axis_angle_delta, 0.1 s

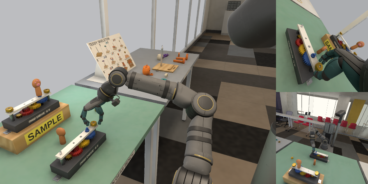R 470 -95 91, 1 0 -100, 89 46 1, 32, tips 13 18 104, 20 63 105, 5 64 105. Base. Camera 39 429 548, 37 -82 -44, -91 -41 0

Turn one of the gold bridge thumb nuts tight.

position: 0.3 0.0 0.0; rotation: 0.03 0.09 1.00 5.0; gripper: 3.3; thumb: 0.0 -0.2 0.0; index: 0.0 -0.1 0.0; middle: 0.0 -0.1 0.0
base: 0.0 0.0 0.0
